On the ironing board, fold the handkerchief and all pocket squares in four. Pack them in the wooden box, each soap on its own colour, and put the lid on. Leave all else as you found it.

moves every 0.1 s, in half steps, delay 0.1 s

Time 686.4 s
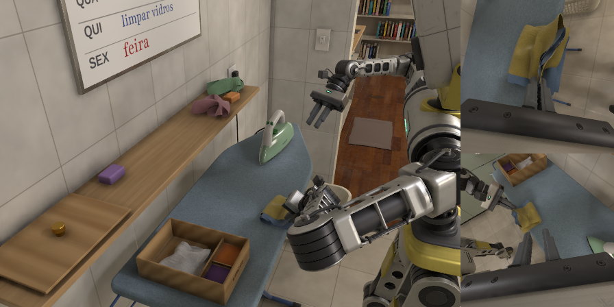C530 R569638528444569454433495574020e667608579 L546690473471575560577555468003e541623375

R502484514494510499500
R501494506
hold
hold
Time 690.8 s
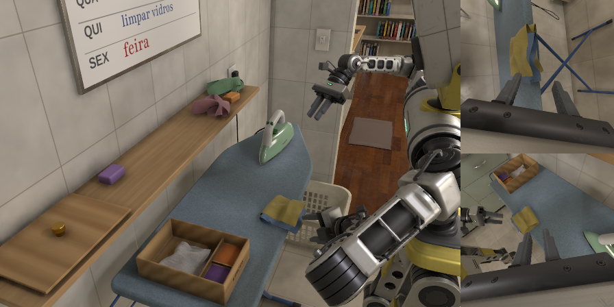C530 R570634532441567455439500579020e670609578 L559691462453556569531583454060e549635367

L501504504
L501506508502500502500
L500508514506500503500
L500510518508500503500
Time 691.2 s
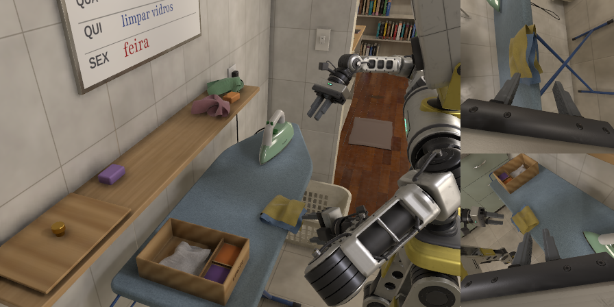C530 R570634532441567455439500579020e670609578 L559691463452554569530584455060e549636368

L497514520507500505500
L495514520507500505500
L492516517509500505500
L490518517509500505500
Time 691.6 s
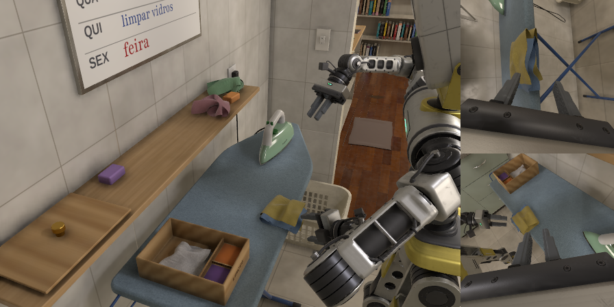C530 R570634532441567455439500579020e670609578 L558694468451549572528587460060e550640371

L488514517509500507500
L485508518507500507500
L485504520506500503500
L483500522504500503500
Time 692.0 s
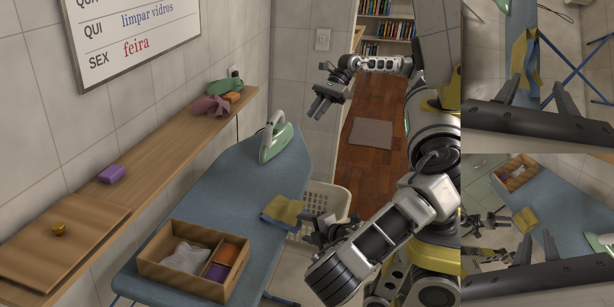C530 R570634532441567455439500579020e670609578 L556697472449542575524591466060e550644373

L483500524504500503500
L483500524
L483498524e487496522
L485494522
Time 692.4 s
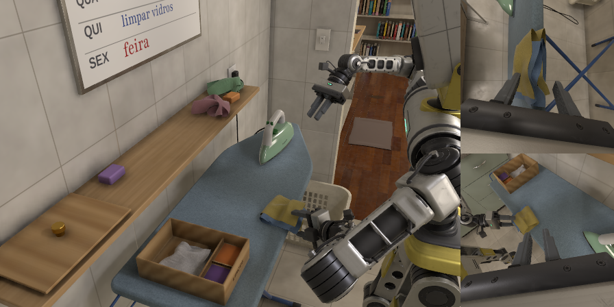C530 R570634532441567455439500579020e670609578 L552697477448539576523592468060e549645377

L492488513
L497480504
L500478500
L500478498
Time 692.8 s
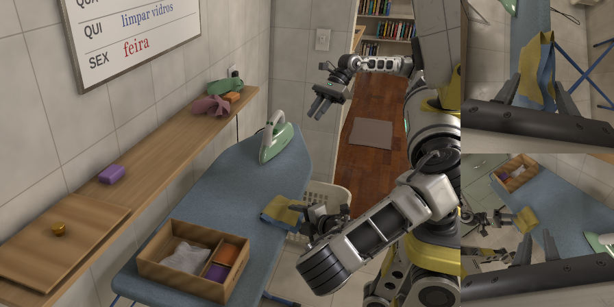C530 R570634532441567455439500579020e670609578 L550694479448539576523592468060e547643379

L500482498
L500488498
L500492500
hold
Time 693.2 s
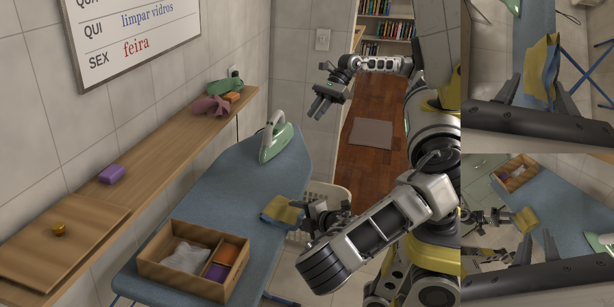C530 R570634532441567455439500579020e670609578 L550691479448540576523592468060e547642378

L500500500
hold
L500502498500500500494
hold
L500504500500500500494
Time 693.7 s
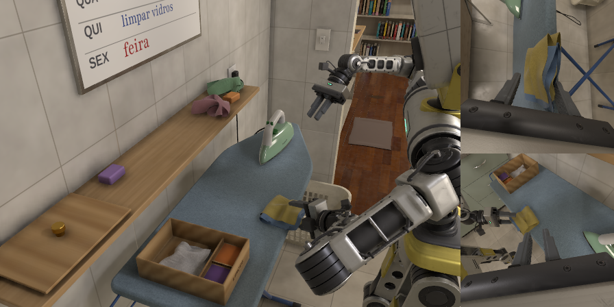C530 R570634532441567455439500579020e670609578 L550690479448539576523592468054e547641378

L502506500498500500500
L502506500498502500494
L500508498
L500510498498500500494
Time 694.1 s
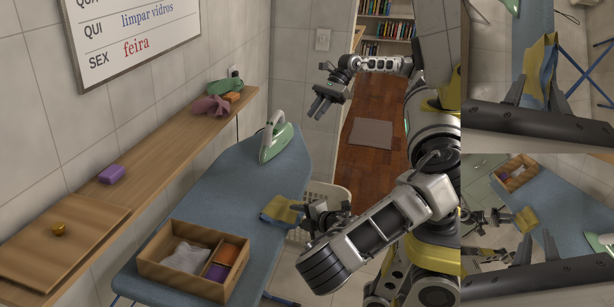C530 R570634532441567455439500579020e670609578 L551691479449540576523592467042e547642378

L502510498
L502508498498500500494
L500508498
L500508498498500498494
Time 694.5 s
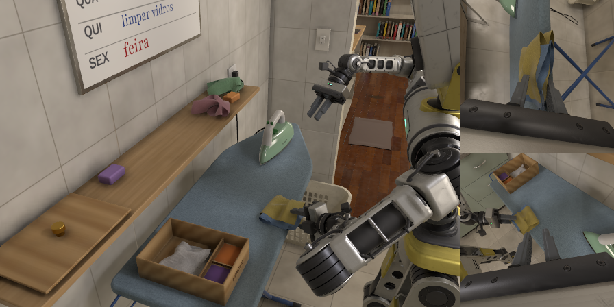C530 R570634532441567455439500579020e670609578 L551693478449541575523591466030e547642378

L500506500
L500504500500500500494
hold
L500500500500500500494
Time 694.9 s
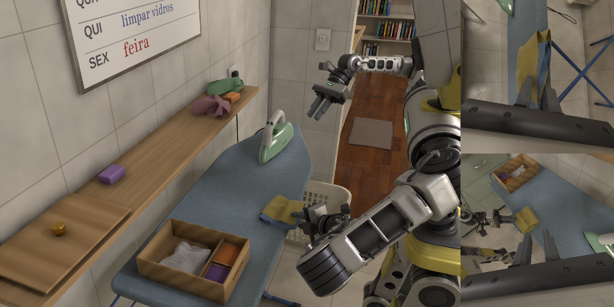C530 R570634532441567455439500579020e670609578 L551695478449542575523591465018e547643379

L500500500
L500500500500500500496
hold
L500500500500500500497
